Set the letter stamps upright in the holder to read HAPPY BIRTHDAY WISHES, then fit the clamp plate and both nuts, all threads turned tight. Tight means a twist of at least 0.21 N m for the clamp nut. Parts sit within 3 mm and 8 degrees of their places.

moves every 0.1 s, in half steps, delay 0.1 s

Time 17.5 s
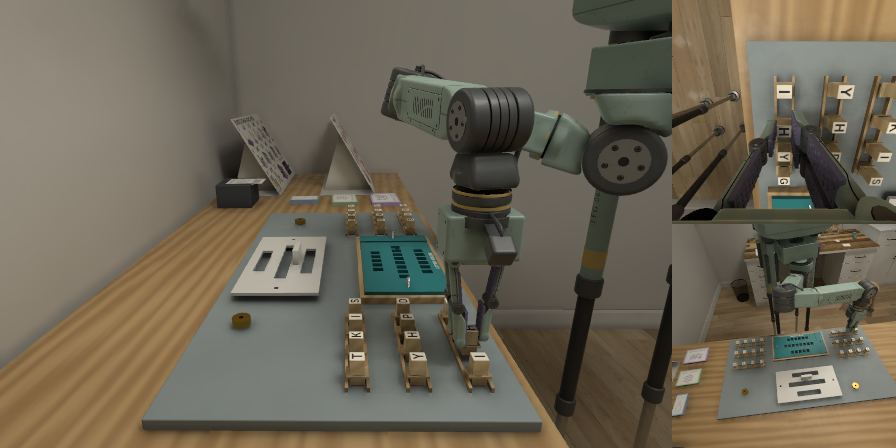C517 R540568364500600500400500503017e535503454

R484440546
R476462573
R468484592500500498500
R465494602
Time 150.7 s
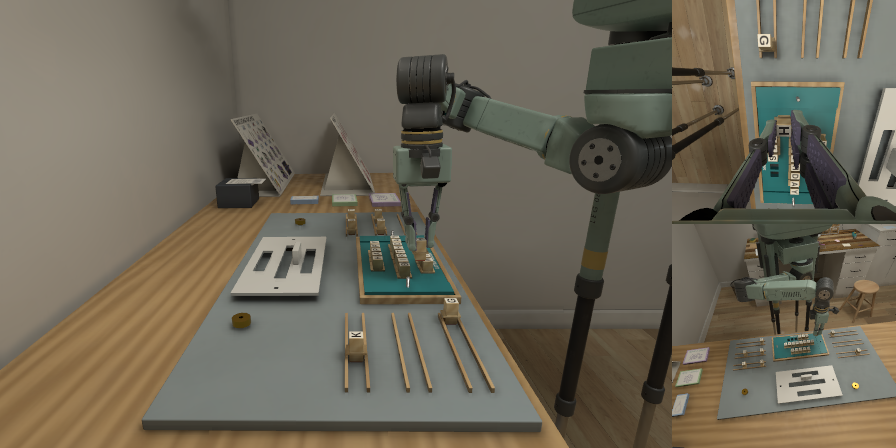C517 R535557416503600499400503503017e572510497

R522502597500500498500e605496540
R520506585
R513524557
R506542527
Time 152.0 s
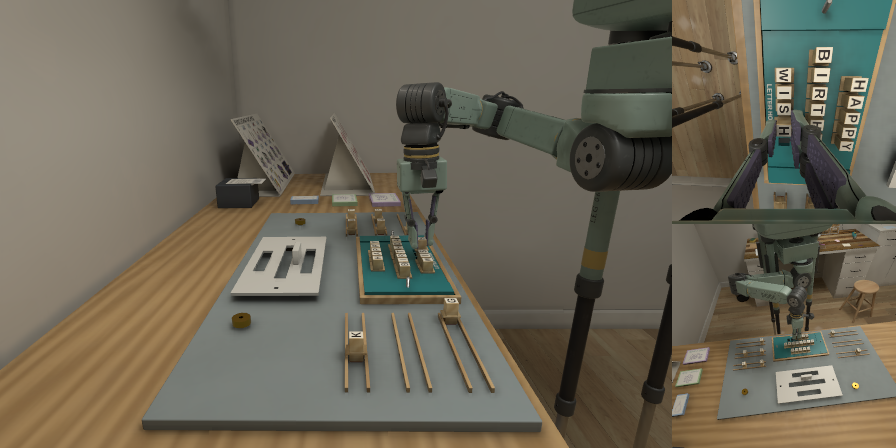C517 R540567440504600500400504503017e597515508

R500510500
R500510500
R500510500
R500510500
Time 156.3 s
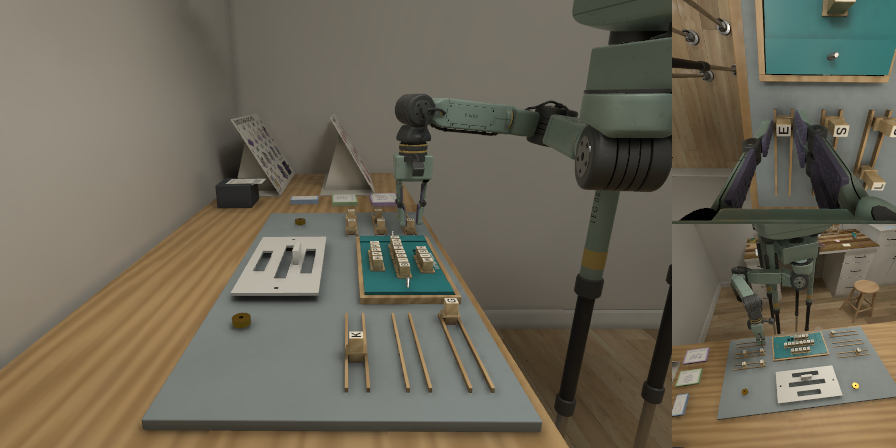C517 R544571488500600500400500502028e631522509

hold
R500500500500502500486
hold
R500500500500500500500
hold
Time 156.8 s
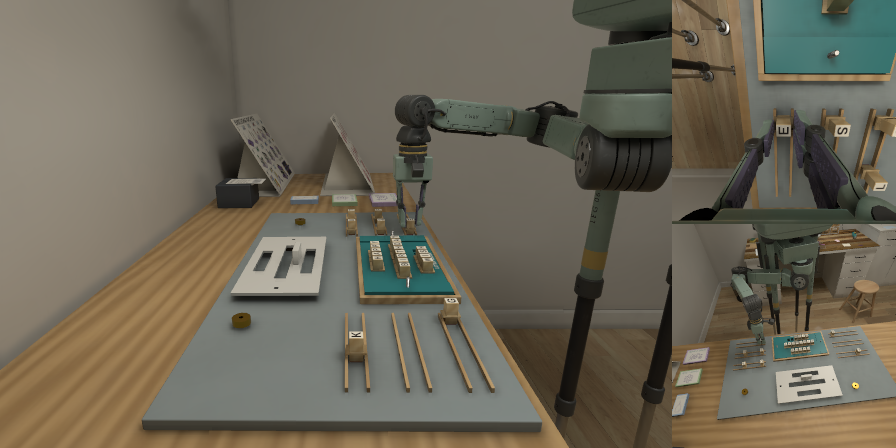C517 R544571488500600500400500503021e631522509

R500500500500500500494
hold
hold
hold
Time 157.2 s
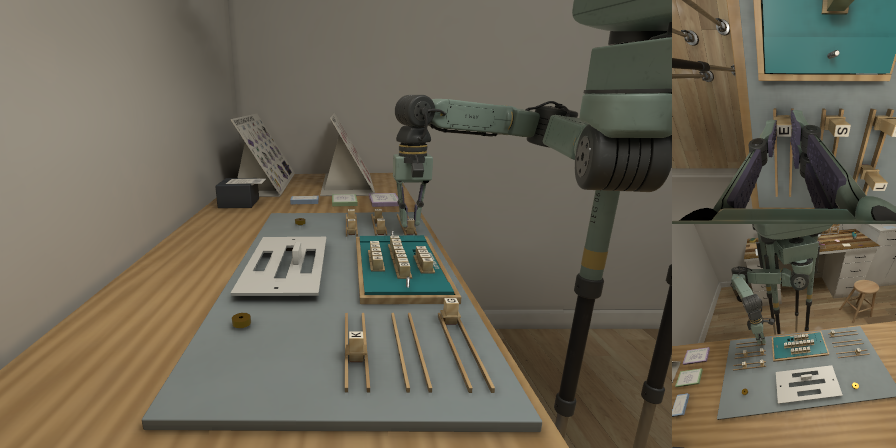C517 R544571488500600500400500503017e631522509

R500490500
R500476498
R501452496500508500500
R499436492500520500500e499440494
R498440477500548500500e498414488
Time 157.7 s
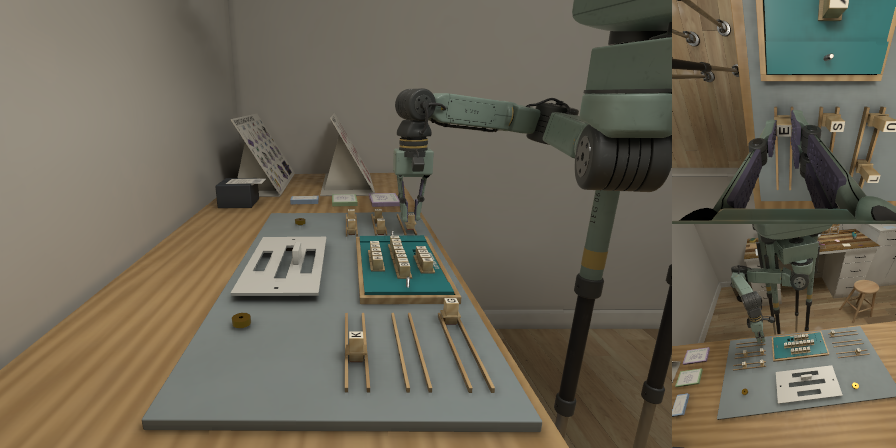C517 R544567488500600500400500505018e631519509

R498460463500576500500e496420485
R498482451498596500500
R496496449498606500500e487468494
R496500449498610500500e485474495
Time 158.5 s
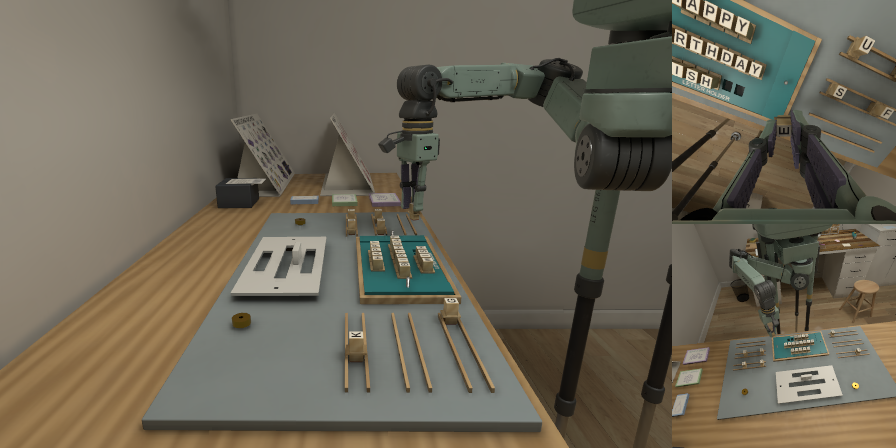C517 R543557471500600500475501597017e626497504

R496500449498608502500e475506504
R497500447498612500500e473498502
R497500447498612500500e471500503
R496500449498610500500e472486497
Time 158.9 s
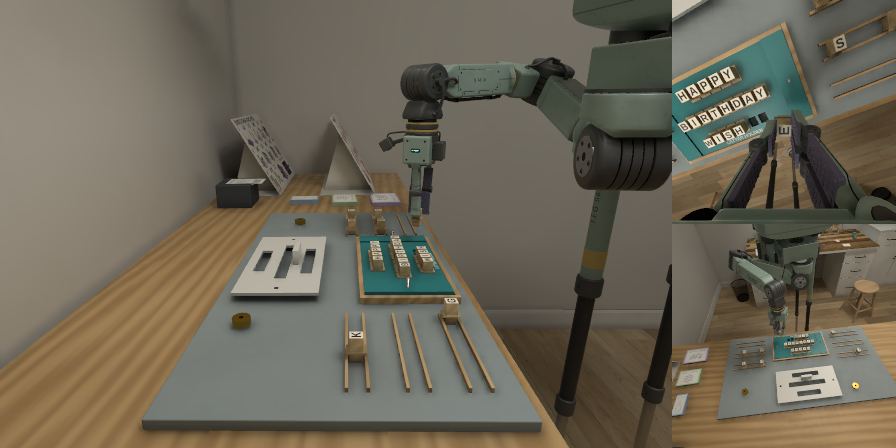C517 R542558459499600499551502586017e621496505

R496500449498608502500e467498501
R498502453500602500500e461508504
R497506459500590500500e465500500
R499524471498562500500
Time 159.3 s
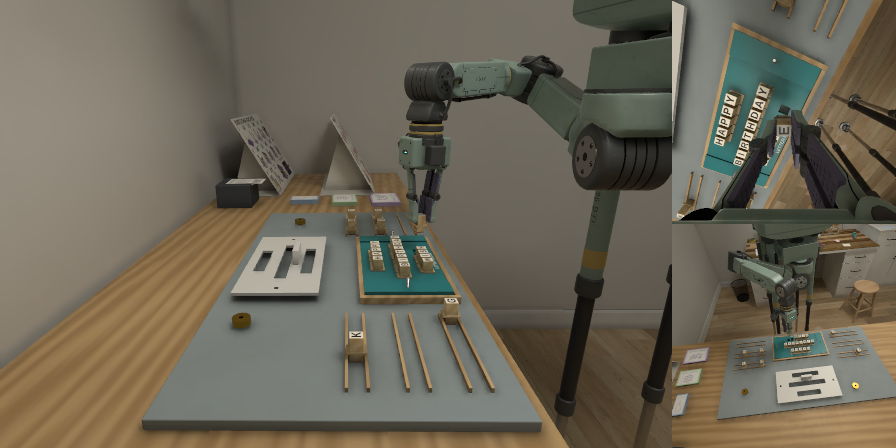C517 R541558449498600500596502527017e614496505

R500542486498532500500
R501542496500512500500
R500530500
R500516500
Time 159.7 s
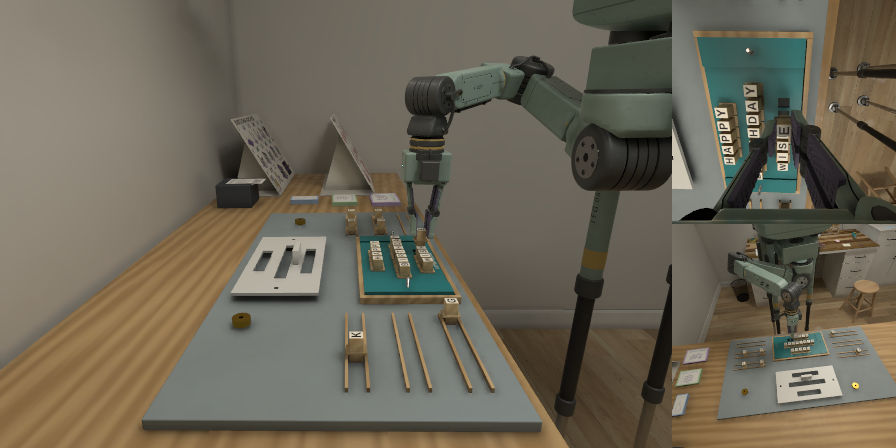C517 R541564445498600500600502498017e610496505

hold
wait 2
R500500500
R500504500
R498508502
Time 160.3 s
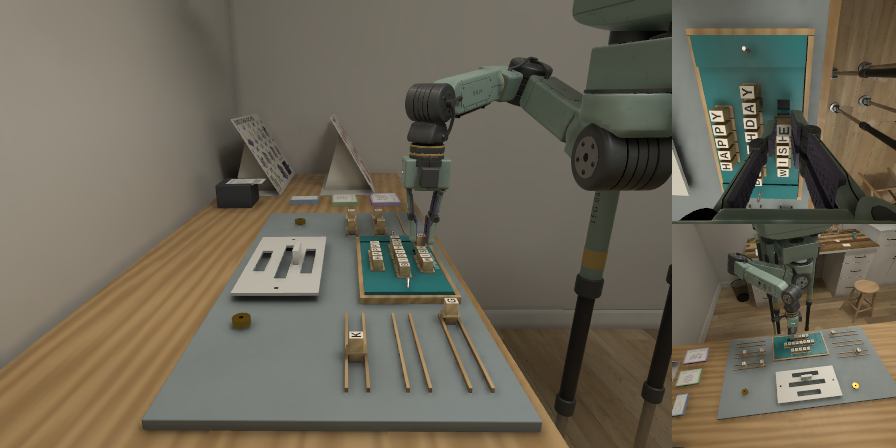C517 R541566445498600500600502497017e610496505

R498510502
R500508500
R502510498
R502510500
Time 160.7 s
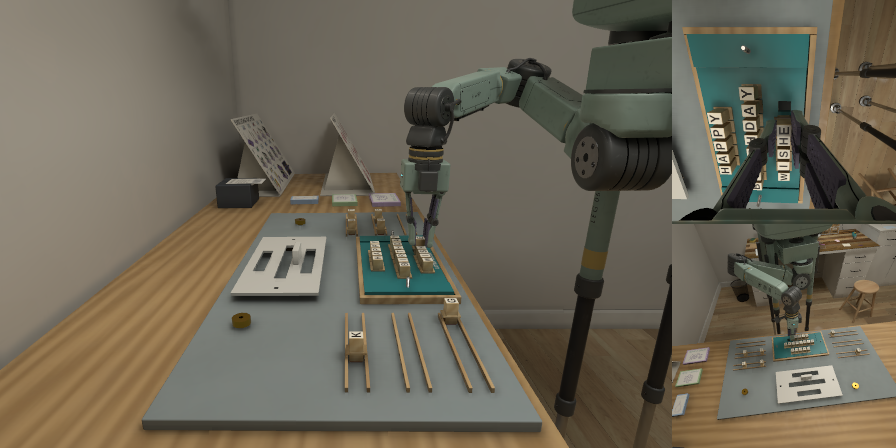C517 R541568445498600500600502497017e609497505

R500510500
R500510500
R500508500
R500506500
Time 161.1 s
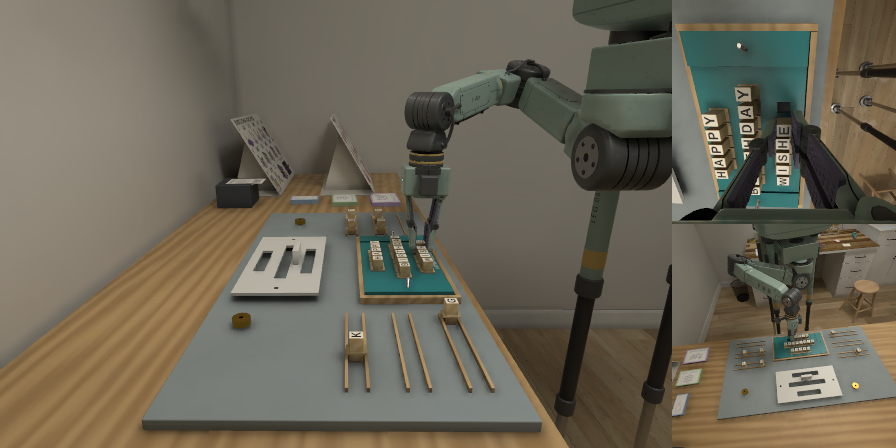C517 R541570445498600500600502497017e609497505

hold
hold
R500502500500500500511
hold
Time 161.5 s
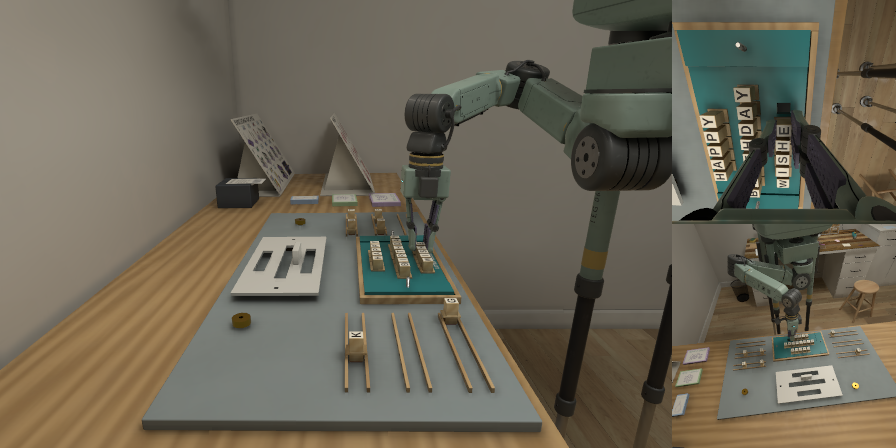C517 R541571445498600500600502497017e609498505

hold
hold
hold
hold
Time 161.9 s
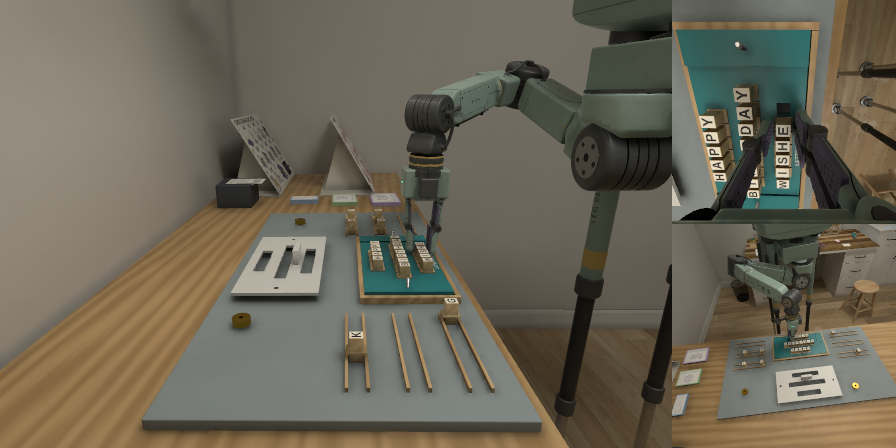C517 R541571445498600500600502497028e609498505

R500494500
R500484502
R495474515
R485466538
R477470567
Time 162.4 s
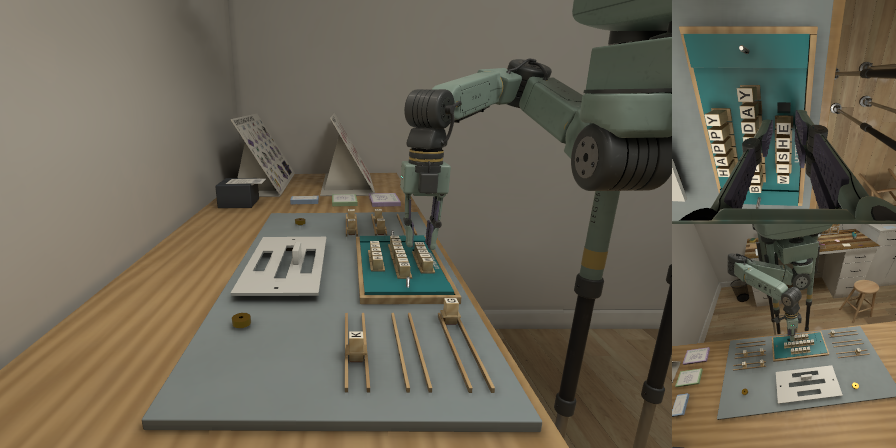C517 R541568446498600500600502497028e610497505

R468484592498500498500
R464496607
R461500613500500498500e511524508
R461502613e503522507
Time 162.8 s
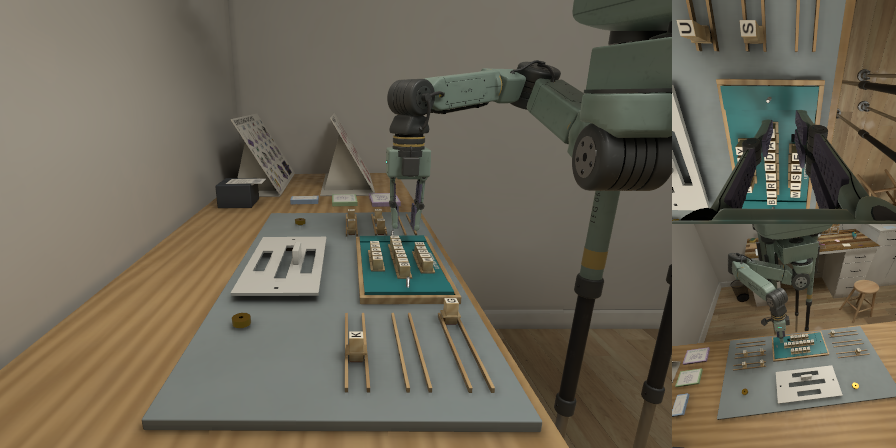C517 R535564464499600499600501497028e616499506

R464502607502500498500e495518505
R471504586
R480506558
R489506529
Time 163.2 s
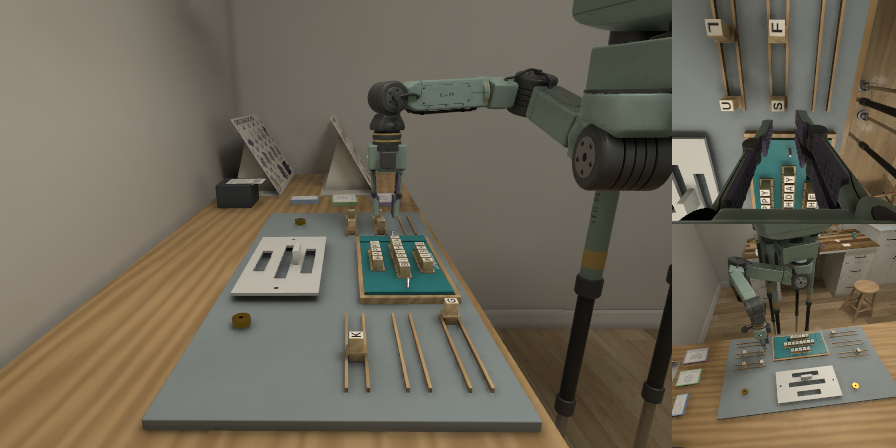C517 R528564485500600499600500497028e615503507

R494504509
hold
R500500500
hold
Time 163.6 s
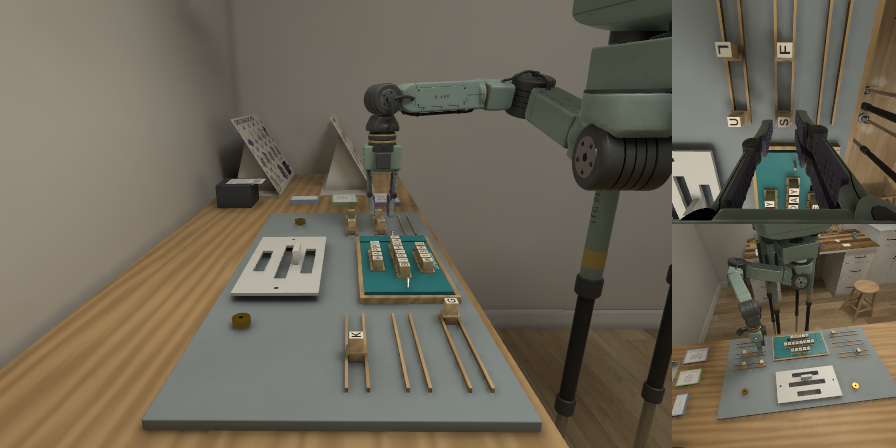C517 R526565489500600500600500497028e615503507

R500504500
R500510500
R500522498
R500530498
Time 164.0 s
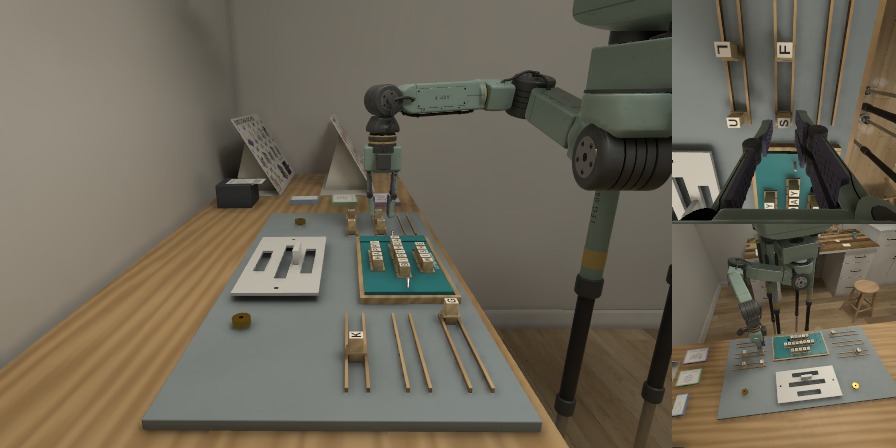C517 R526566489500600500600500497028e615504507

R500530500
hold
R500506500
hold
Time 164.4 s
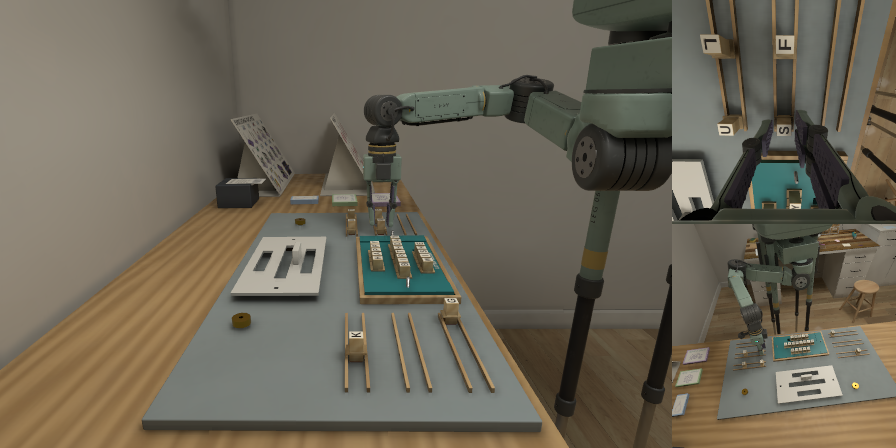C517 R526571489500600500600500498028e615506508

R500500500500502500486
hold
R500500500500500500500
R500500500
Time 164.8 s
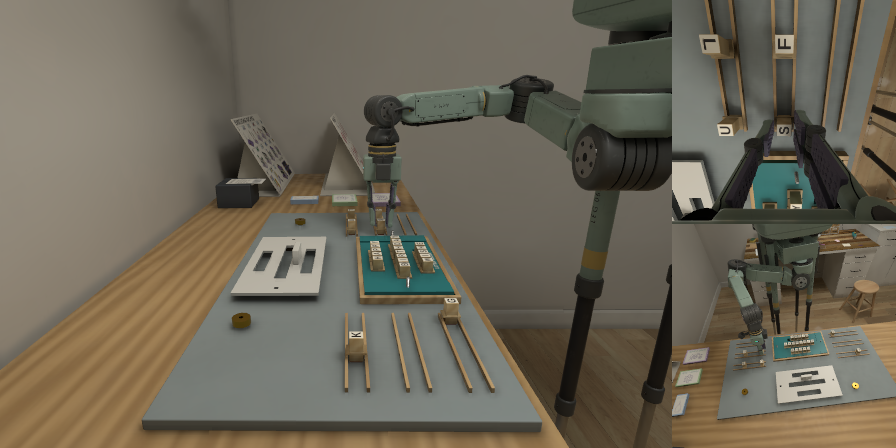C517 R526571489500600500600500497022e615506508

R500500500500500500494
hold
hold
hold
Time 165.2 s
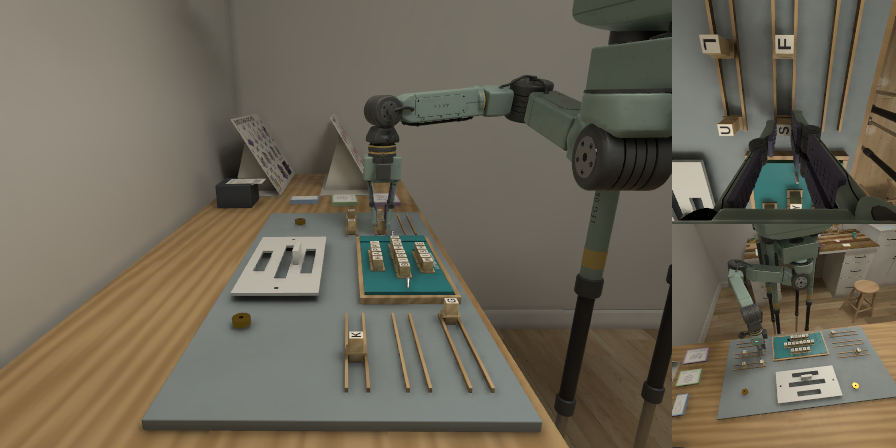C517 R526571489500600500600500497017e615506508

R500490500
R500476498
R503452494
R507436485
R517440458
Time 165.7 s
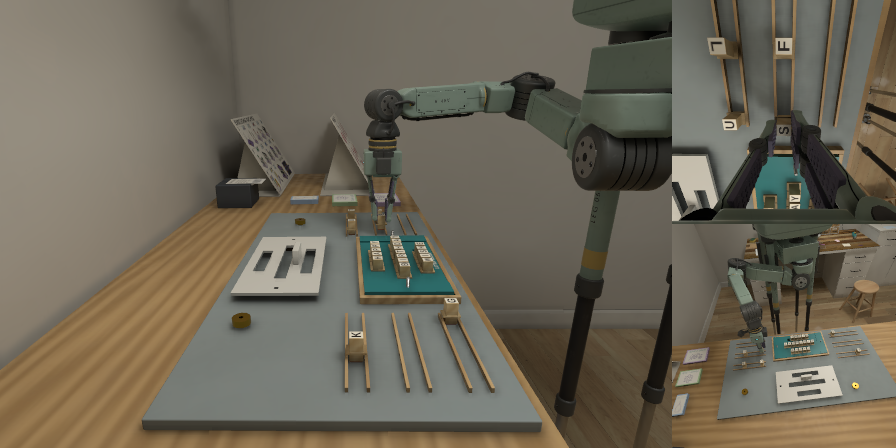C517 R526567488500600500600500497017e615504507

R528462432500500502500
R533482414
R535494411499500504500
R536500407497498504500e509494497
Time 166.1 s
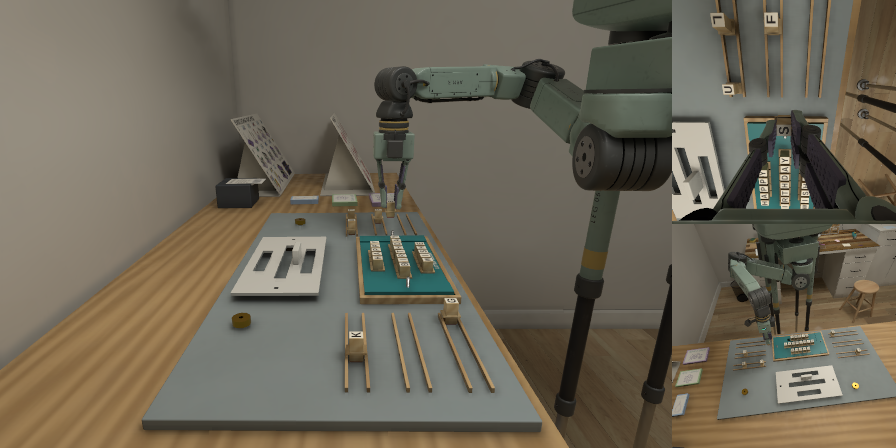C517 R531557476498600501600502497017e618497505

R538502407497498504500e502496498
R535502415499500504500
R531506426
R521524449
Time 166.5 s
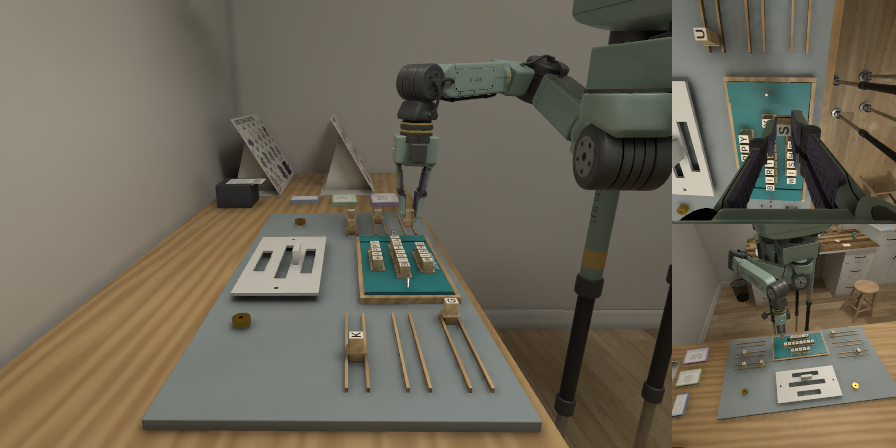C517 R539557458495600501600505497017e619495504

R509542473
R502542490
R500530498
R500516500
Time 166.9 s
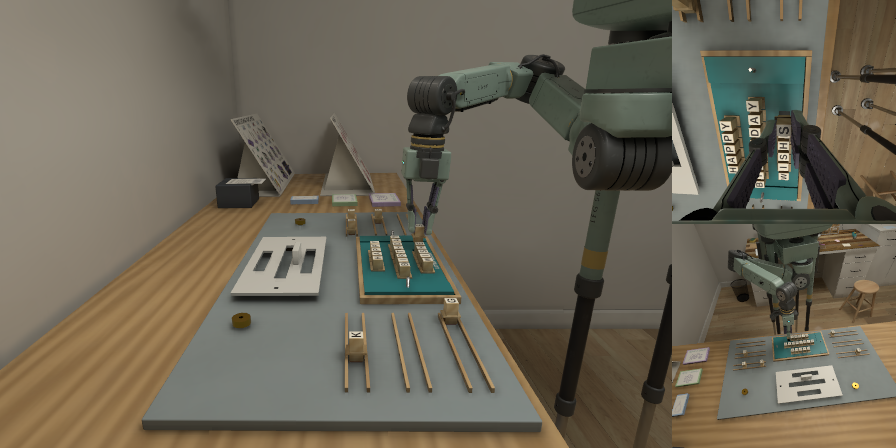C517 R541564450495600500600505497017e616495505

hold
hold
hold
R500502500
R500504500
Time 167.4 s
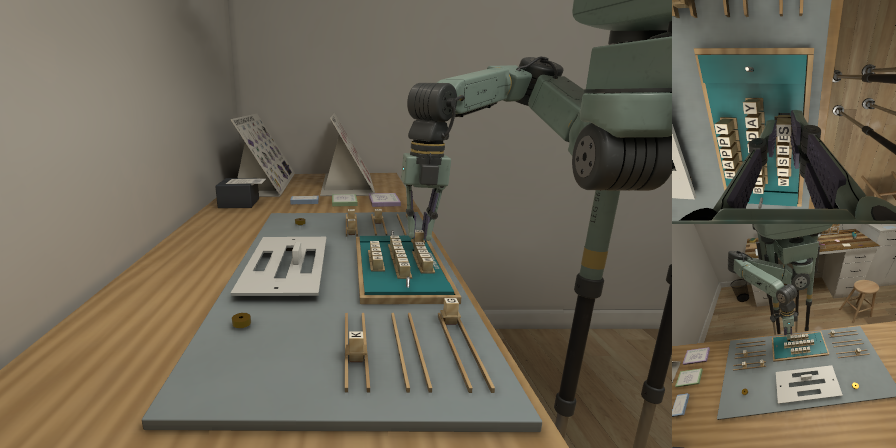C517 R541566450495600500600505497017e616496505

R500506500
R500508500
R500510500
R500512500
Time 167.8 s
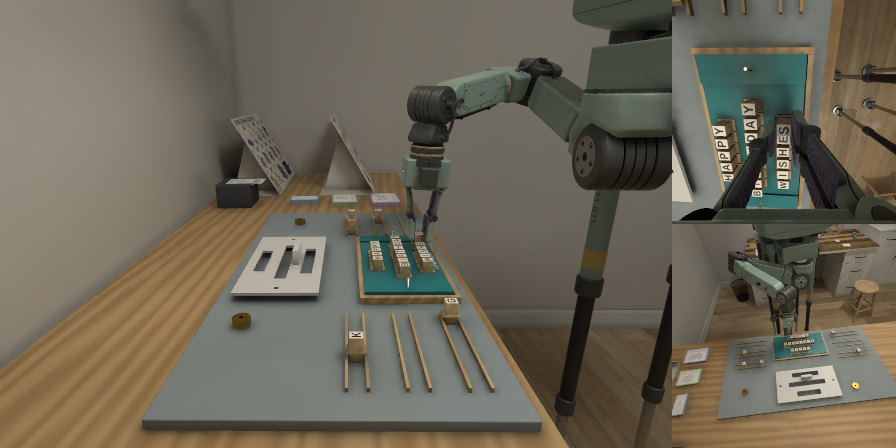C517 R541568450495600500600505497017e616496505

R500512500
R500510500
R500508500
R500508500
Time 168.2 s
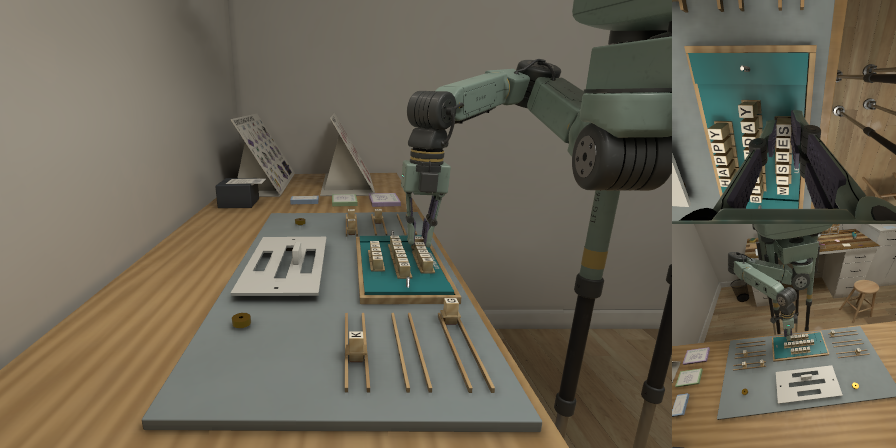C517 R541570450495600500600505497017e615497505

R500506500
hold
hold
R500502500500500500511
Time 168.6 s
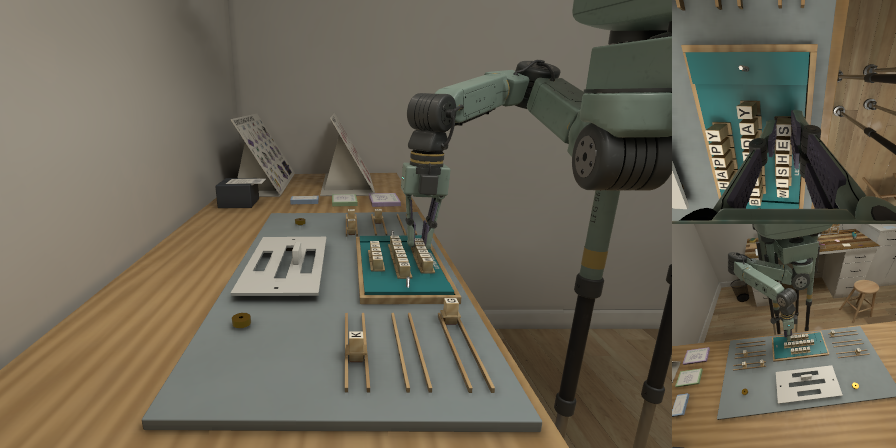C517 R541571450495600500600505497017e615498505

hold
R500500500
hold
R500498500
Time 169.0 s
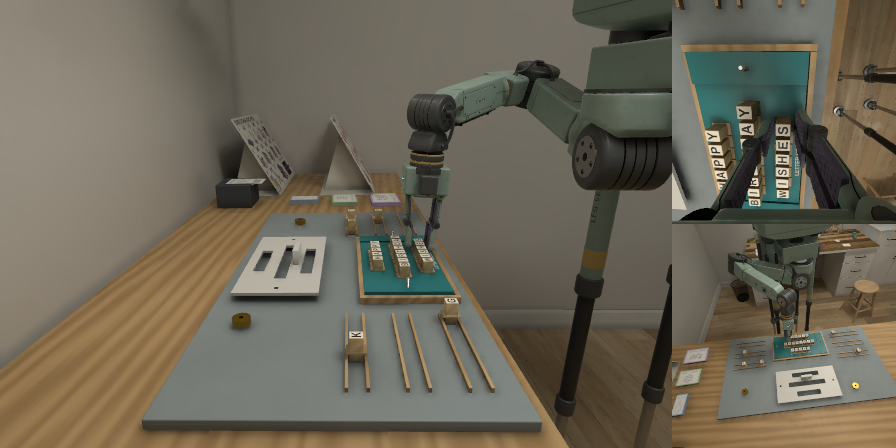C517 R541571450495600500600505497028e615498505

R498490500
R494478499
R476462496
R453456492e454492494
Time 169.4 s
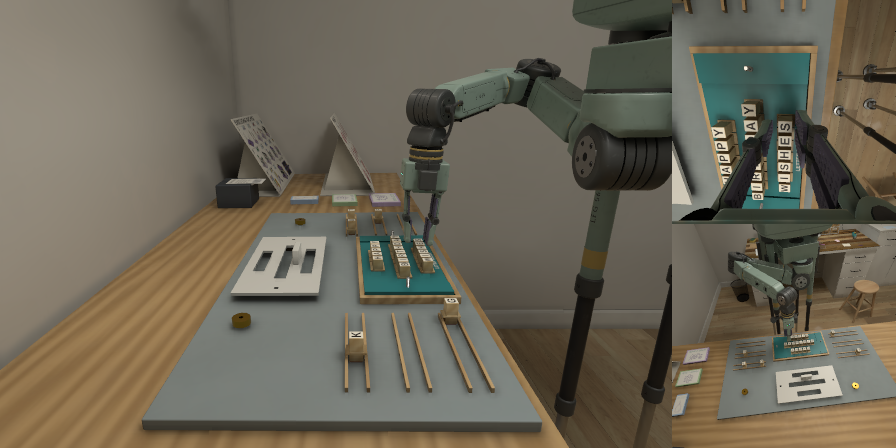C517 R540568450495600500600505497028e615497505

R425468487e417520498
R406486482498500498500e395530497
R398498479499500496500e389516483
R398500479501500496500e395502472
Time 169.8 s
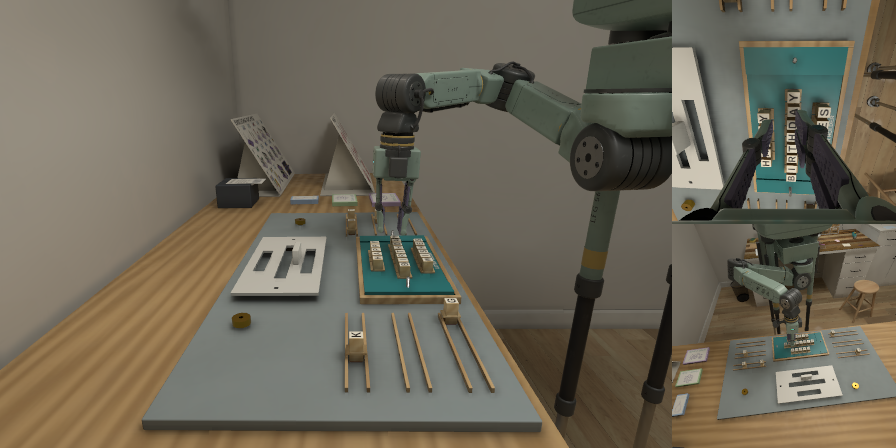C517 R524562447496600500600504497028e600499504

R398500481e400500465
R396500480500500498500e403504461
R396500480500500498500e408508458
R398500481
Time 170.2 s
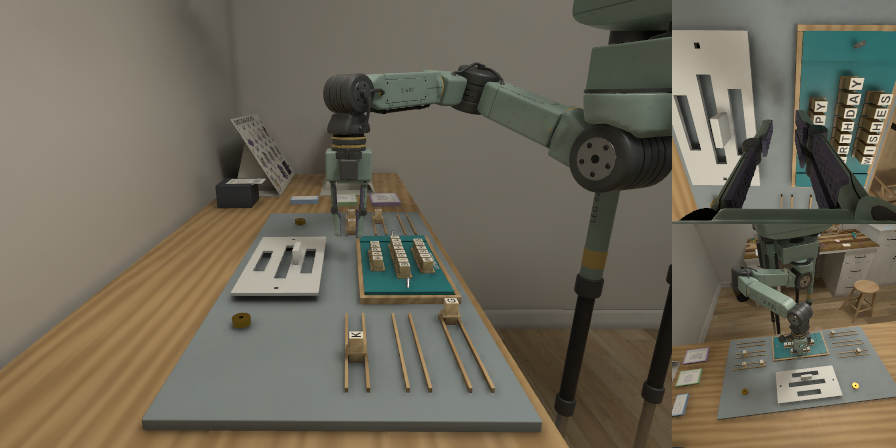C517 R503562443500600500600500497028e578500498

R401500483
R409500485
R433500489
R461500493
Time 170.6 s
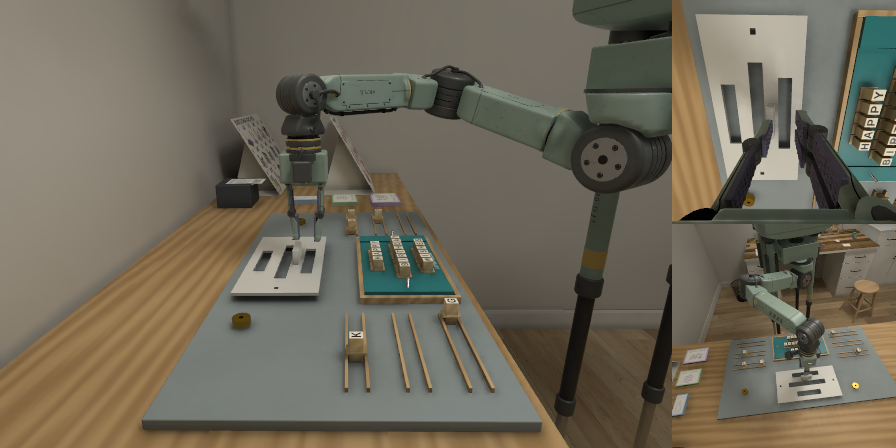C517 R483562440500600500600500497028e562501488

R484500499
R496500501500500500500
hold
hold
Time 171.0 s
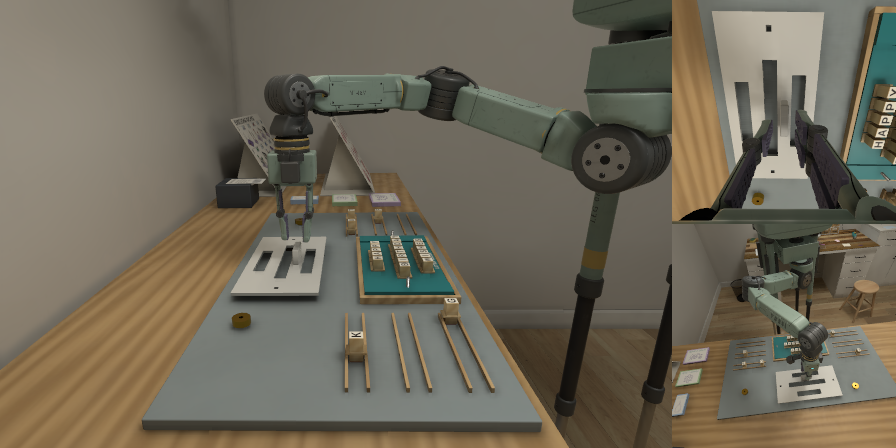C517 R480562439500600500600500497028e558502485

R502508500
R500518500
R500528500
R500532498
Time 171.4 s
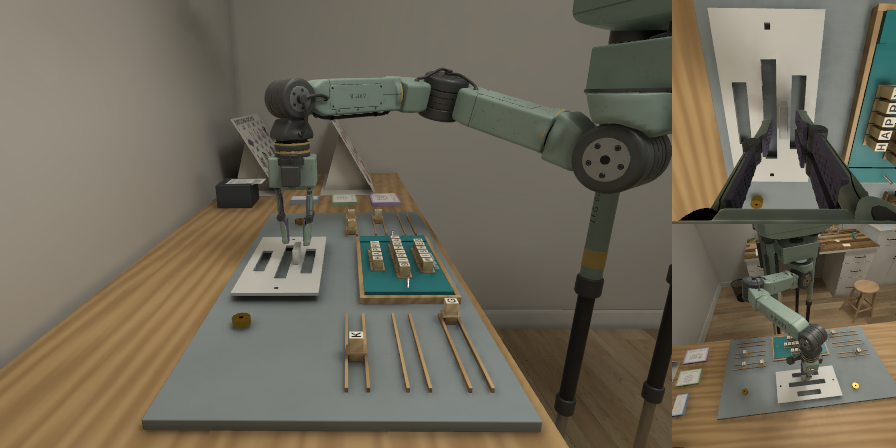C517 R480565439500600500600500497028e558503485

R500524500
R500512500
hold
hold
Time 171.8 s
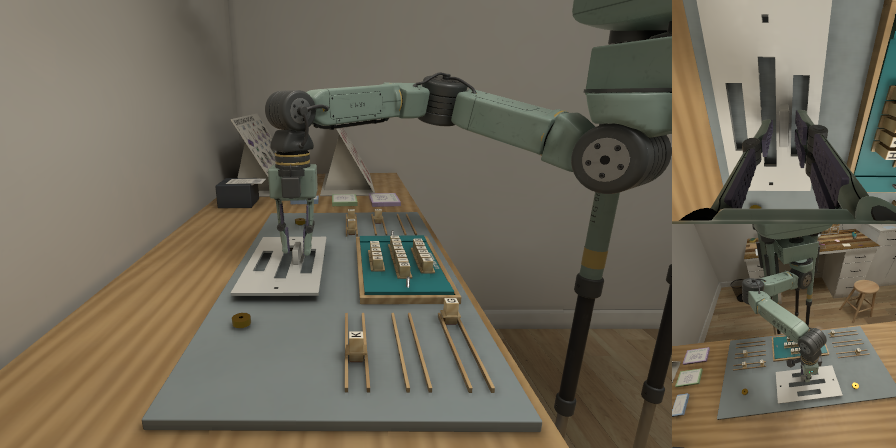C517 R480569439500600500600500497028e558505486

R500500500500500500480
hold
hold
hold
hold
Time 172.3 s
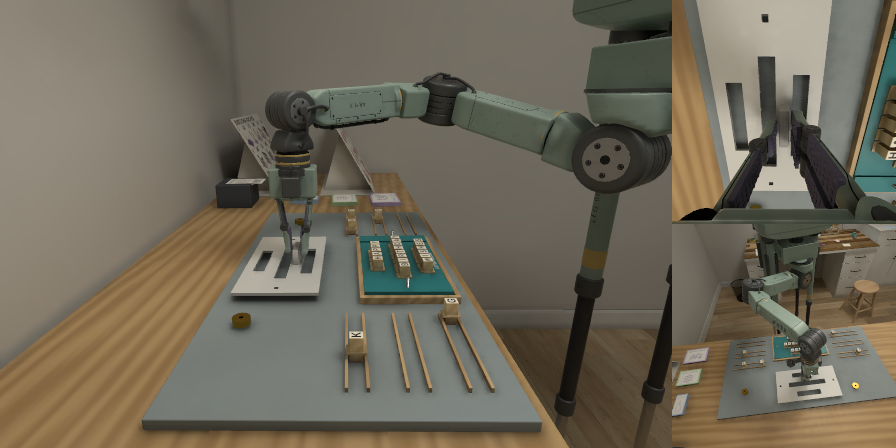C517 R480569439500600500600500497013e558505486

hold
hold
R500500500500500500495
hold
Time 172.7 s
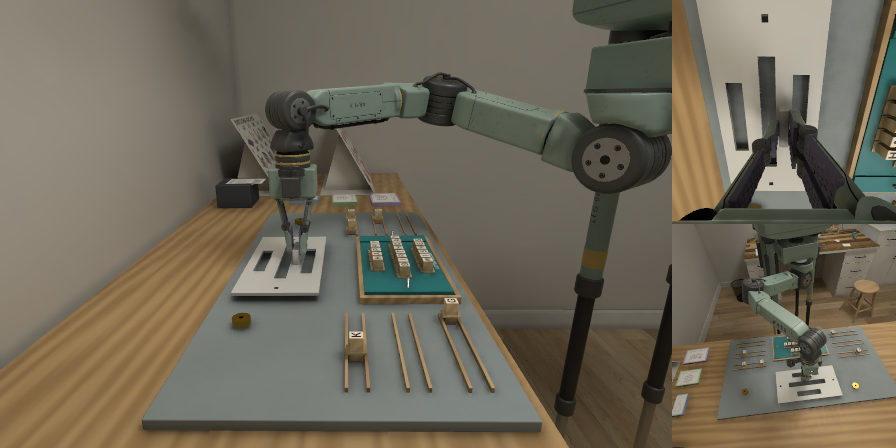C517 R480569439500600500600500497012e558505486

hold
hold
hold
R500490500500500500504
R502476500
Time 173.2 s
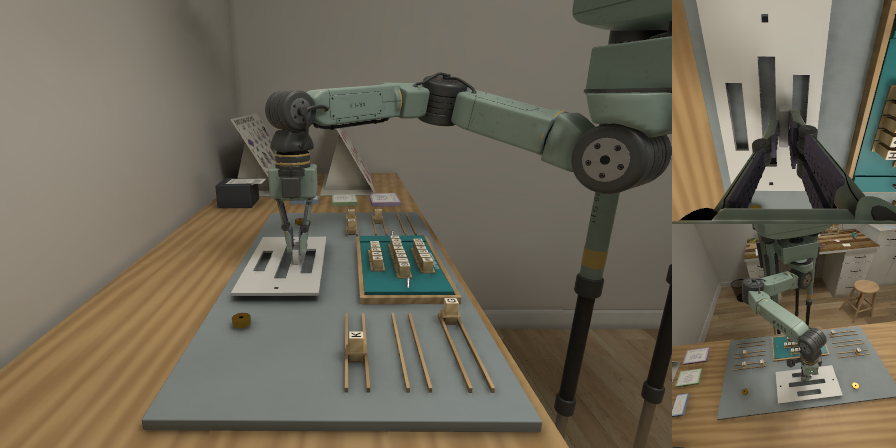C517 R480569439500600500600500497012e558505486

R512458500
R531450499
R565462499
R596482498
